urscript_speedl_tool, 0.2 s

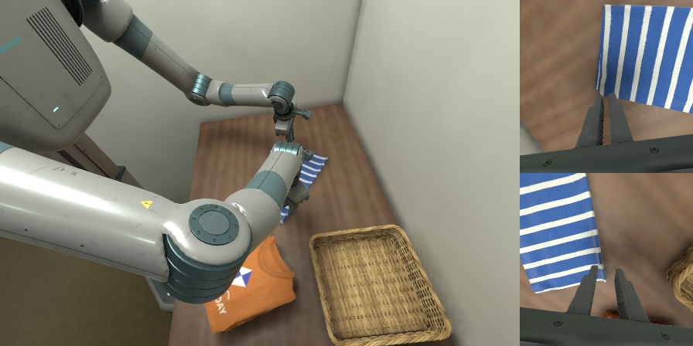R 12 691 379, -1 100 0, 56 0 -83, 29. L 44 689 697, 12 97 21, -35 23 -91, 10. Base. Camera 764, -10 79 61, 99 12 0

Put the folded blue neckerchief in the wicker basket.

speedl(in_tool([0.051, -0.028, 0.001, 0.01, 0.00, 0.61]), a=5) # right
rq_move(197) # right
speedl(in_tool([-0.013, 0.059, -0.014, -0.12, 0.13, 0.10]), a=5) # left
rq_move(235) # left
set_base([0.000, 0.000, 0.00])
